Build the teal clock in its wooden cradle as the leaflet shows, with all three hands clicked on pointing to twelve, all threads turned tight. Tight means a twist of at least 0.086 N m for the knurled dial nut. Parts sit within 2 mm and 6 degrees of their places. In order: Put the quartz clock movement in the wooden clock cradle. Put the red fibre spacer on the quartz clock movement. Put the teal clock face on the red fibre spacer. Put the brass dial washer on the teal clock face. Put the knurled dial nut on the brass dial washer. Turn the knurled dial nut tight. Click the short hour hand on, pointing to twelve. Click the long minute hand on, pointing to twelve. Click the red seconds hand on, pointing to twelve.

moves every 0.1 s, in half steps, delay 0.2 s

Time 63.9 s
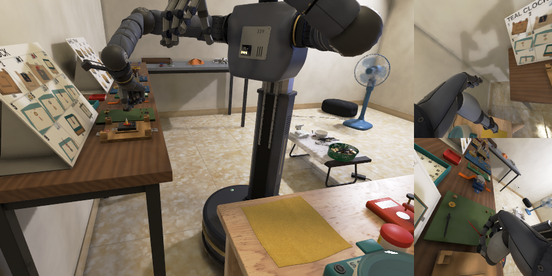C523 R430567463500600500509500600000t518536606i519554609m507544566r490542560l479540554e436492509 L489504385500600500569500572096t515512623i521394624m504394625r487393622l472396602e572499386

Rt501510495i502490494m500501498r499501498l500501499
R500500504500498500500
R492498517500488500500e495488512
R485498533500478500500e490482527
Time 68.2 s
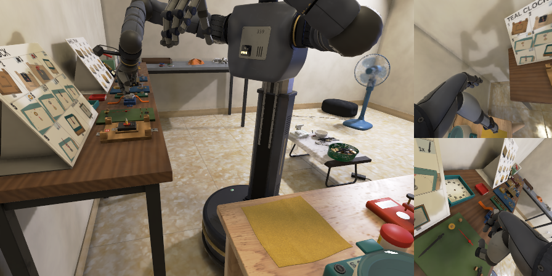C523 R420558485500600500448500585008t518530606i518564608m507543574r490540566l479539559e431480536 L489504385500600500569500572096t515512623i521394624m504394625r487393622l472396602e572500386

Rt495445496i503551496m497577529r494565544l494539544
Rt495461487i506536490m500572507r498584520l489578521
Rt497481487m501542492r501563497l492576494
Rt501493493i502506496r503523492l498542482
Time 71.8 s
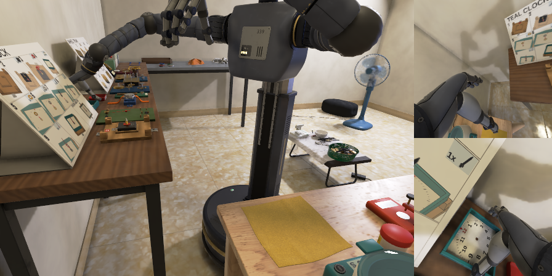C523 R367572496500600500402500482096t515464606i521630607m504630608r488631604l469625583e431493564 L489504385500600500569500572096t515512623i521394624m504394625r487393622l472396602e572499386

Re500508502
R500500500
hold
Rt500503504i500496504m500496504r500496504l501496505
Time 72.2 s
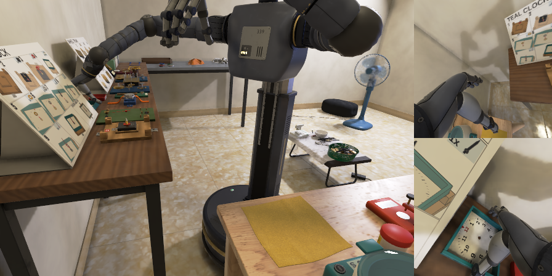C523 R367573496500600500402500482096t515464606i521630607m504630608r488631604l469625583e431495564 L489504385500600500569500572096t515512623i521394624m504394625r487393622l472396602e572499386

Rt500504505i500495505r500495505
Rt500504504i500495504m500495504l501495505
Rt500504503i500494505m500495504r500495504l502495505
Ri500494504m500495504r500495504
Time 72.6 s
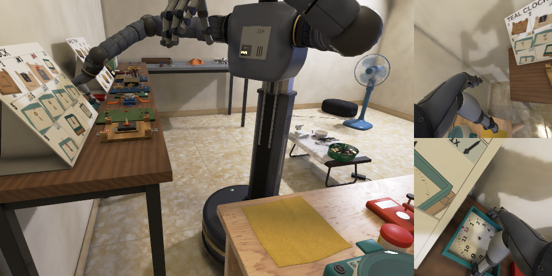C523 R367574496500600500402500482096t515468611i521625611m504626612r488626609l470621589e430495564 L489504385500600500569500572096t515512623i521394624m504394625r487393622l472396602e572499386

Rt500503502i500494504m500495504r500495504
Rt500503502i500494504m500495504r500495504l500497503
Rt500503502i500498502m500495504r500495504l500497503
Rt500503502i500502499m500495504r500494504l500496503
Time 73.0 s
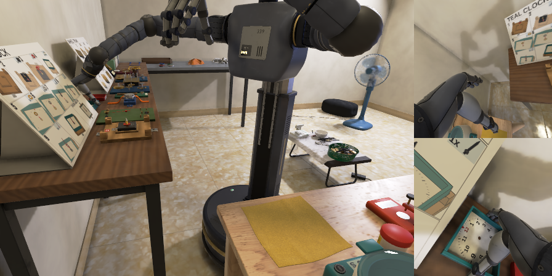C523 R367573496500600500402500482096t515471614i521619616m504620617r488621613l472617592e430495564 L489504385500600500569500572096t515512623i521394624m504394625r487393622l472396602e572499386

Rt500499499m500494503r500494504l500495504
Rt500503501i500496502m500498500r500498501l500495504
Rt500510504i500491504m500497499r500497501
Rt500518507i500488505m500496500r500496501
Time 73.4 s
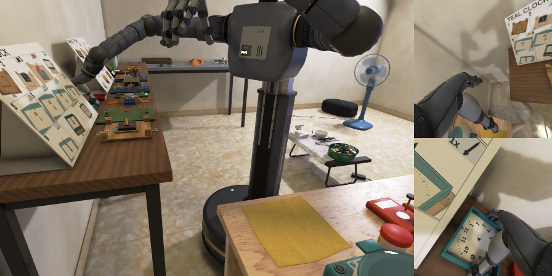C523 R367573496500600500402500482096t515472614i521620616m504616621r488616617l472612597e430495564 L489504385500600500569500572096t515512623i521394624m504394625r487393622l472396602e572499386

Rt499517506i500489504m500494501
R500500500t498515506m501493502
R500490500t497514505i500488505m501492502
R500476500
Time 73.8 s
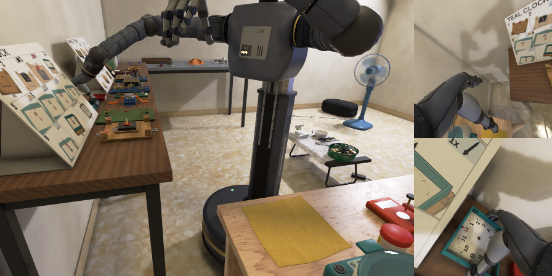C523 R367573496500600500402500482096t517477617i521618617m504617619r487617616l472609599e431495564 L489504385500600500569500572096t515512623i521394624m504394625r487393622l472396602e572499386

R500464498t496514505
R500458498
R500456500
R500458502
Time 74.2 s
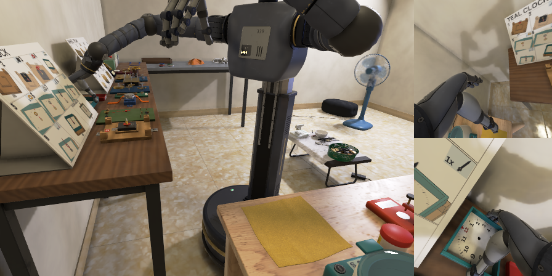C523 R367567495500600500402500482096t515476617i521617618m504617619r488617617l472609599e431493566 L489504385500600500569500572096t515512623i521394624m504394625r487393622l472396602e572499386

R500464500
R502474500
R502486500t499514505r501495502
hold
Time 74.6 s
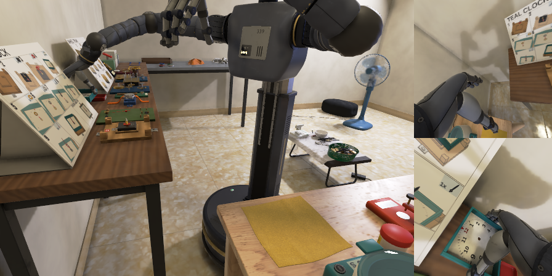C523 R367560496500600500402500482096t514476617i521617618m504616619r488616617l472609599e432492568 L489504385500600500569500572096t515512623i521394624m504394625r487393622l472396602e572499386

R500498500
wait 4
Rt498513504r500495502
hold
hold
R514488503
R530480507
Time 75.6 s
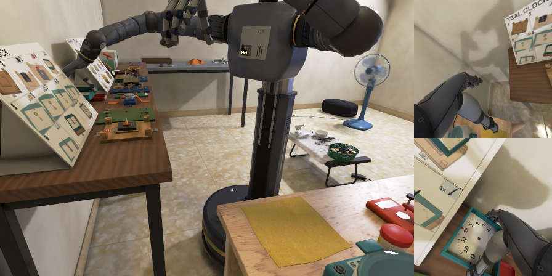C523 R367559496500600500402500482096t516476617i521617618m504617619r488616617l472609599e432491568 L489504385500600500569500572096t515512623i521394624m504394625r487393622l472396602e572499386

R557482515
R582492521
R598498526t497511503i499488504m500492502
R602498525500504500500
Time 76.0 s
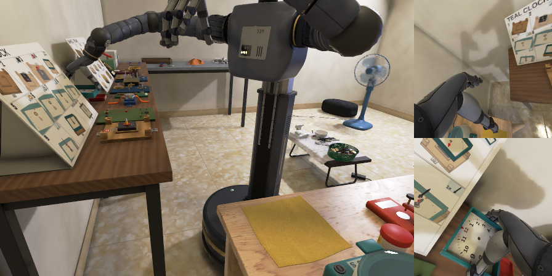C523 R376556498500600500402500482096t516477617i521617618m504617619r488617617l472609599e435492576 L489504385500600500569500572096t515512623i521394624m504394625r487393622l472396602e572499386

R595500518500518500500
R583500511500530498500e502496500
R574500500500536498500t495510503i500487505m501491502r501494502e492488481
R567500488500538498500
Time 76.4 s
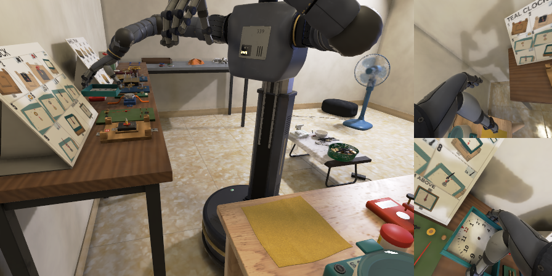C523 R394556502499600500401499488096t517477617i521617617m504617619r488617617l472609599e438493583 L489504385500600500569500572096t515512623i521394624m504394625r487393622l472396602e572499386

R560500477502540498500
R555500467502540498500
R548500454500538498500
R543500443500538498500t495509503
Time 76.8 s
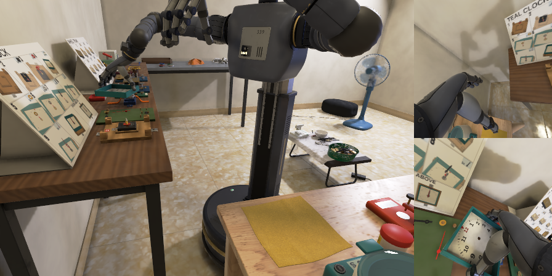C523 R409556501499600500401499516096t516477617i521617617m504617619r488617616l472609599e435491576 L489504385500600500569500572096t515512623i521394624m504394625r487393622l472396602e572500386

R536500433502538500500
R531498424502538500500
R527500418500538498500e496490379
R527500416500538498500e509476376
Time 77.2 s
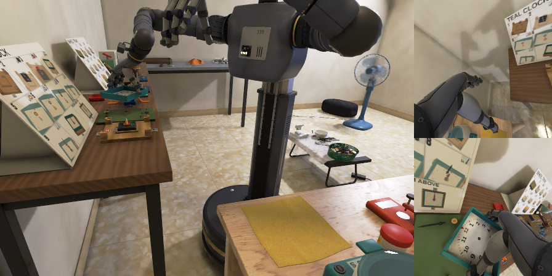C523 R418556489499600500410499544096t515476617i521617617m504617619r488616616l472609599e429488555 L489504385500600500569500572096t515512623i521394624m504394625r487393622l472396602e572500386

R527498416500538500500e518472379
R525496416500538500500e526480386
R525498416500536500500e534484390
R525500418500536500500e539494397
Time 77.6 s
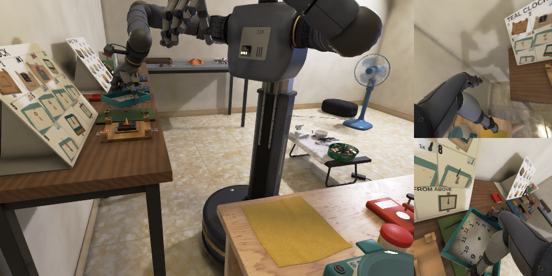C523 R425556469500600500429500570096t514476617i521616618m504616619r488616616l472609599e432483523 L489504385500600500569500572096t515512623i521394624m504394625r487393622l472396602e572499386

R523498418498538502500t497509503e542506403
R523500418500538500500e550512406
R523500420500534500500e556514410
R522500428498532500500e555518420
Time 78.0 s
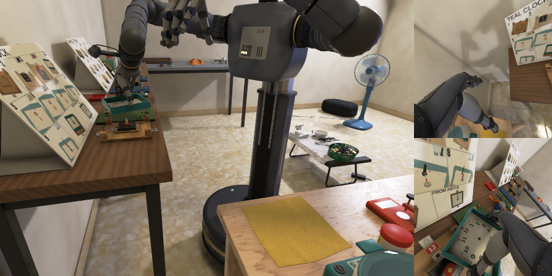C523 R430556451500600500452500588096t514476617i521616618m504616619r488616616l472609599e442484501 L489504385500600500569500572096t515512623i521394624m504394625r487393622l472396602e572500386

R516508449498526500500e541526445
R509514471500520502500t498509503i499487505m500491503
R503512488
R500504498498502500500
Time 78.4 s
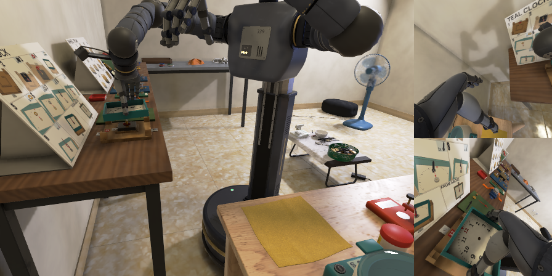C523 R434557438500600501470500596096t514476617i521616618m504616619r488616616l472609599e450488489 L489504385500600500569500572096t515512623i521394624m504394625r487393622l472396602e572499386

R498498502
hold
R500500500500500502500
R500508500497500506500
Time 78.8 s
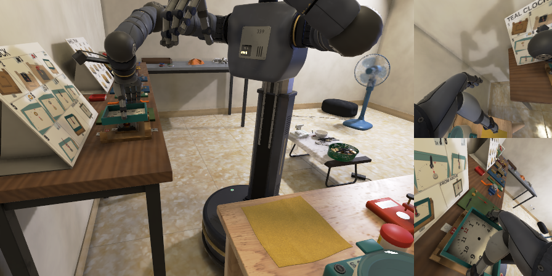C523 R434559437500600500475500597096t515476617i521616618m504616620r488616617l472609599e452490487 L489504385500600500569500572096t515512623i521394624m504394625r487393622l472396602e572499386

R500516500497498508500
R500516502497498506500
R500516502
R500514500
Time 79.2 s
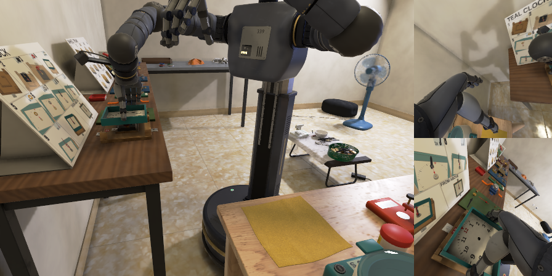C523 R434561437496600499474500597096t515476617i521616618m504616620r488616617l472609599e452490487 L489504385500600500569500572096t515512623i521394624m504394625r487393622l472396602e572499386

R500512500
R500510500
R500508500
hold
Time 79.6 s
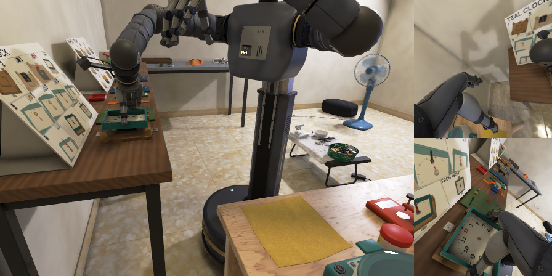C523 R434564437496600498474500597096t515476617i521616618m504616620r488616617l472609599e452492487 L489504385500600500569500572096t515512623i521394624m504394625r487393622l472396602e572499386

R500502500
hold
hold
R500492502
R500488502
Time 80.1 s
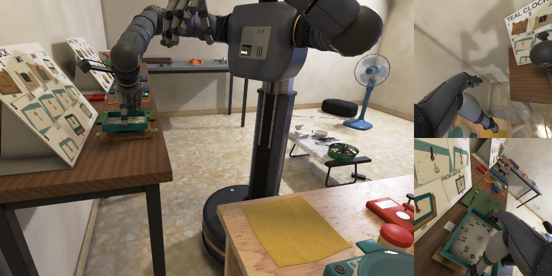C523 R434565437496600498474500597096t515476617i521616618m504616620r488616617l472609599e452493487 L489504385500600500569500572096t515512623i521394624m504394625r487393622l472396602e572499386

R500490500
hold
hold
hold
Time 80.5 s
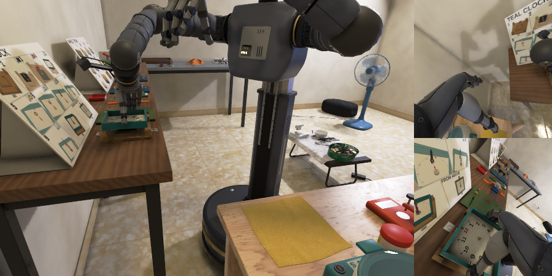C523 R434564437496600498474500597096t515476617i521616618m504616620r488616617l472609599e452492487 L489504385500600500569500572096t515512623i521394624m504394625r487393622l472396602e572499386

R502502500
R502504500
R502508500
R500508500
hold
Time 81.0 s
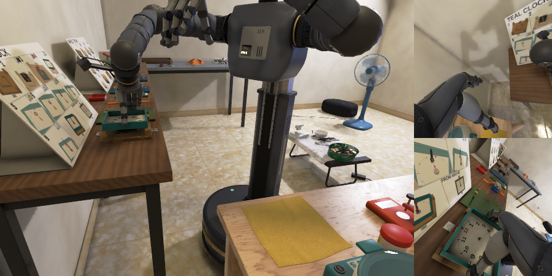C523 R434564436496600498474501597096t515476617i521616618m504616620r488616617l472609599e452492487 L489504385500600500569500572096t515512623i521394624m504394625r487393622l472396602e572499386

hold
Ri500486505m501491502r500494502
hold
Rt501507503i500490504m501493502r500495502
Rt499502501i500497502m500498501r500499501
Rt498500499i500501499m500501499r500501499l500501499
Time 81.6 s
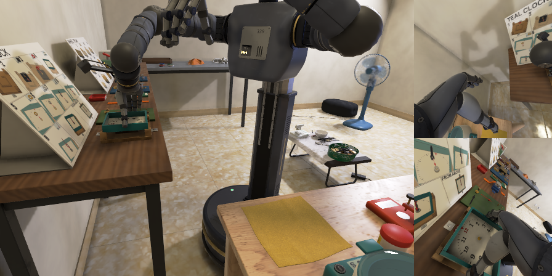C523 R434565436496600498474500597096t516476617i521616618m504616620r488616617l472609599e452493487 L489504385500600500569500572096t515512623i521394624m504394625r487393622l472396602e572499386

Rt504498498i500502498m500502498r500502498l500502498
Rt499497498i500503497m500503497r500503497l500504497
Rt497496497i500504497m500504497r500504497l500505497
Rt497493494i500508494m500509493r500509493l499510491
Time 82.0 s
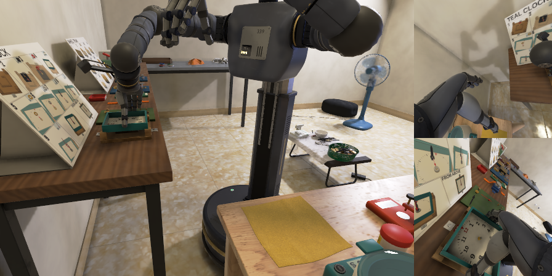C523 R434565436496600498474500597096t518474615i521618616m504618619r488618615l472610598e452493487 L489504385500600500569500572096t515512623i521394624m504394625r487393622l472396602e572499386

Rr500508493
Rl499505495
Rl499504496
R502498502r500501500
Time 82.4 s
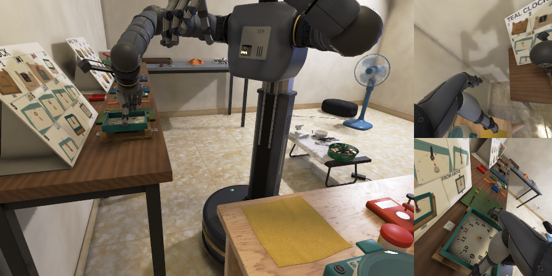C523 R434565436496600498474501597096t515467610i521626611m504626612r488626609l471619590e452493487 L489504385500600500569500572096t515512623i521394624m504394625r487393622l472396602e572499386

R502484502
R500470500
R500466500
R500470500
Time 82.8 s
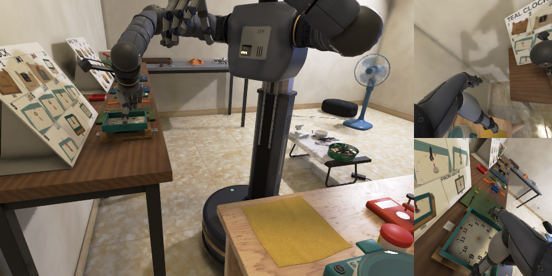C523 R434563437496600498474501597096t515466609i521627610m504628611r488628607l470622587e452491487 L489504385500600500569500572096t515512623i521394624m504394625r487393622l472396602e572499386

R500482500
hold
hold
hold
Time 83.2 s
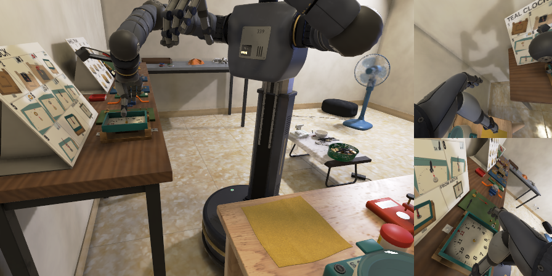C523 R434558437496600498474501597096t515466609i521627610m504628611r488628607l470622587e451488488 L489504385500600500569500572096t515512623i521394624m504394625r487393622l472396602e572499386

Rt500501501i499499501m500499500
Rt500505504i498494505m500485504r499491504l500499501
Rt502511509i495487510m500443499r499459509l501479515
Rt502516511i495482511m501428478r501422485l505442515
Rt501516509i496485508m502441459r503428462l508424484
Rt501511505r503461454l506444455
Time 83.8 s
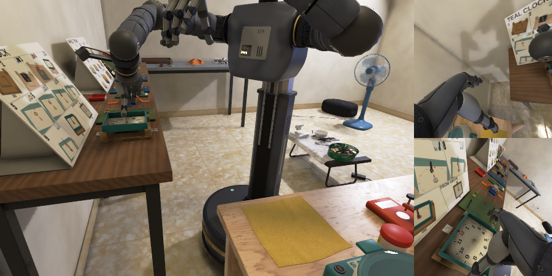C523 R434558437496600498474500597096t516471614i519621615m504603616r487612613l471615594e451488488 L489504385500600500569500572096t515512623i521394624m504394625r487393622l472396602e572499386

Rt498505502l502480461
Rt498502501i500499501m501498495l500498482
Rr500499497
Rr500500498l501500498
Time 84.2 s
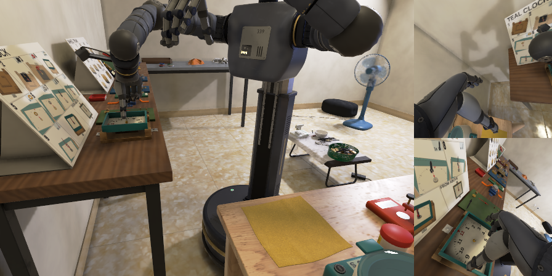C523 R434558437496600498474500597073t516487623i515606623m506544575r490540569l478539564e451488488 L489504385500600500569500572096t515512623i521394624m504394625r487393622l472396602e572499386

Rl501500498
hold
R498498504t500512501i500492502
R493498511500498500500t500516501i500488502
R484500521500496500500t500513498i500486500
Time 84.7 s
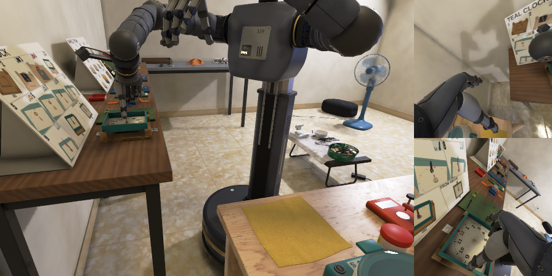C523 R434558437496600498474500597072t515488623i515606624m506544574r490540566l479539560e451488488 L489504385500600500569500572096t515512623i521394624m504394625r487393622l472396602e572499386

R475500530500494500500t500510493i500488494
R469500539500492498500t501511486i500488487
R464500549502490498500t501510485i501489484
R459500555502488498500t501511490i501490489
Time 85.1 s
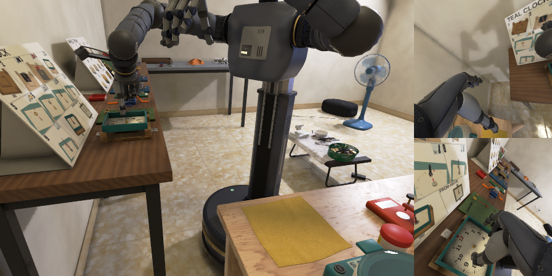C523 R430558442496600498471501596042t515508620i515586622m506544574r490540566l479539560e446486494 L489504385500600500569500572096t515512623i521394624m504394625r487393622l472396602e572499386

R457500555502488500500t501512495i502490495
R457500555500490500500i501491499
R457498557500490498500t500501499i500498499
R457500557502490498500i500498500
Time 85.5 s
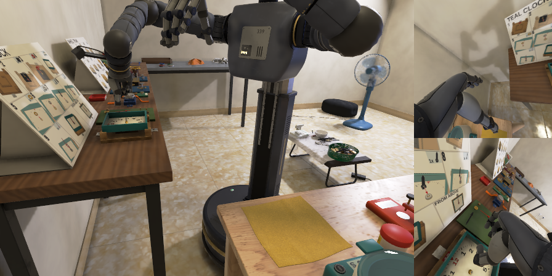C523 R422558451497600499463500593023t517521607i517574608m506544574r490540566l479539560e441484502 L489504385500600500569500572096t515512623i521394624m504394625r487393622l472396602e572499386

R457502555502490498500t500499500e482488549
R457506555502490500500t500503500e484488549
R459510555502488500500t500504499i501496499m500500499r500500499
R464520549502488498500t500502500i500499500m499500500r501500500
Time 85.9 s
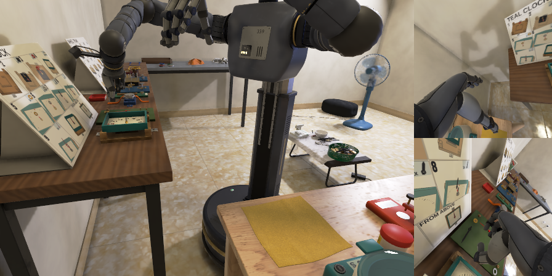C523 R413558464498600499456500590019t517522606i517569608m506544574r490540566l479539560e436482514 L489504385500600500569500572096t515512623i521394624m504394625r487393622l472396602e572500386

R468526541502488498500t500502499i500497499m500500499
R475532530502488500500t500500501i499502501m500500501r500500501
R487534517500488500500
R495530508500492500500
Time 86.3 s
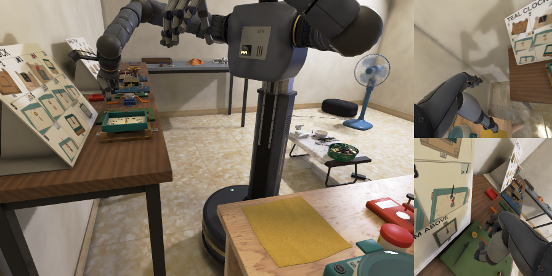C523 R404563475499600501448499585013t517527606i517566607m506543573r491540566l479539559e432483525 L489504385500600500569500572096t515512623i521394624m504394625r487393622l472396602e572499386

R498522502500496500500
R500512500
hold
hold
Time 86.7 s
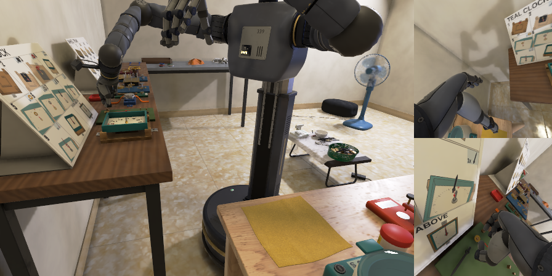C523 R403568476499600501443499582015t517526607i517568608m506543574r490540566l479539559e431485525 L489504385500600500569500572096t515512623i521394624m504394625r487393622l472396602e572499386

R500500500
hold
R502504500500494500500
R504512502500484500500e495514514
R502518502500484500500e494518518
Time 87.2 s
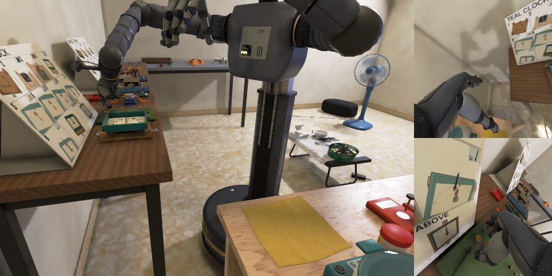C523 R403569476499600501443499582015t517526607i517568608m506543574r490540566l479539559e431485525 L489504385500600500569500572096t515512623i521394624m504394625r487393622l472396602e572499386

R500520502e496520504
R500516500
R502512500
R500506500
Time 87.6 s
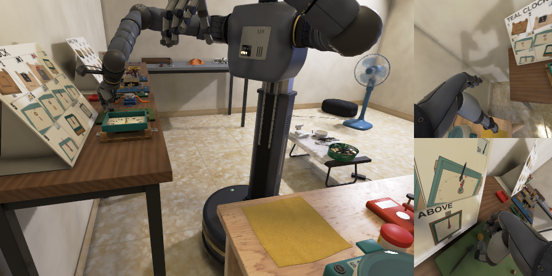C523 R403573477499600501436499577015t517526607i517568608m506543574r490540566l479539559e430489527 L489504385500600500569500572096t515512623i521394624m504394625r487393622l472396602e572499386

hold
hold
hold
Rt501505500i501494500
hold
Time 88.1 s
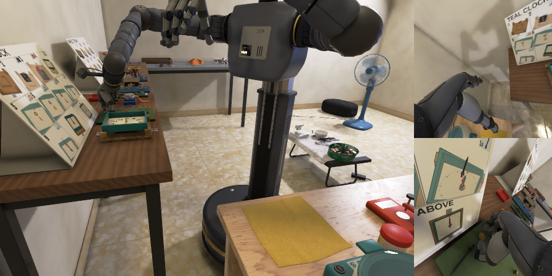C523 R403574477499600501436499577015t517526607i517568608m506543574r490540566l479539559e430489527 L489504385500600500569500572096t515512623i521394624m504394625r487393622l472396602e572499386

Ri501494500
Ri501494500
Rt500501500i501494500
Rt500502500i501494500
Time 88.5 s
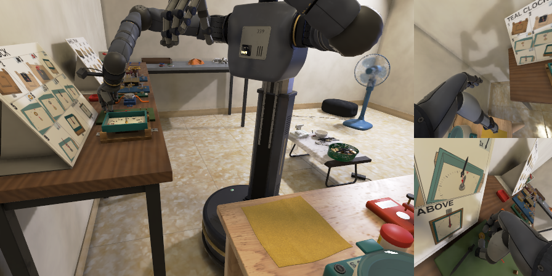C523 R403574477499600501436499577006t518531607i518561608m506543574r490540566l479539559e430489527 L489504385500600500569500572096t515512623i521394624m504394625r487393622l472396602e572499386

Rt500500499i500499499
Rt500502498i500497497m500500499r500500499
Rt500504497i500495496m500500497r500500497l501500497
hold
